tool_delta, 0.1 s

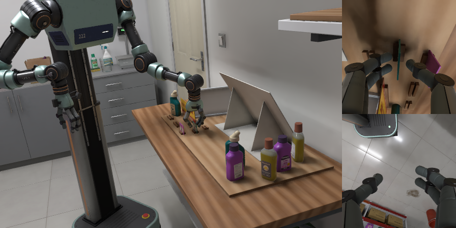R -473 452 1231, 0 100 0, 78 0 -62, 57, tips 0 -37 145, 12 36 146, -12 36 146. L 58 610 1522, -6 98 20, -96 0 -30, 24, tips 0 21 145, 12 -20 147, -12 -20 147. Base. Camera 667, -3 34 94, 99 10 0

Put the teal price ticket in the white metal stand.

R500500500500500500501t500500500i500501500m500501500 L500500500500500500494t500496500i500505500m500505500 B500500500
